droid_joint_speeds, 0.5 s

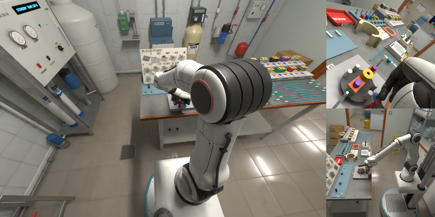R joints -13 9 118 -68 74 95, 545 -44 72, 0 -7 -100, 22 -97 7, 1, tips 24 49 155, 26 80 157, 9 61 105, -14 57 93, -30 55 84. Torso joints 459. Base. Camera 17 148 671, 63 -7 -77, -11 -99 0

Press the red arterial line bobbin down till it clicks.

[0.00, 0.02, 0.05, -0.01, -0.05, 0.07, 1.00, 0.004, 0.038, -0.019, 0.008, -0.030, -0.022, 0.001, 0.000, -0.018, 0.000, 0.001, -0.014, 0.002, 0.004, -0.013, 0.000, 0.000, 0.000, 0.000]
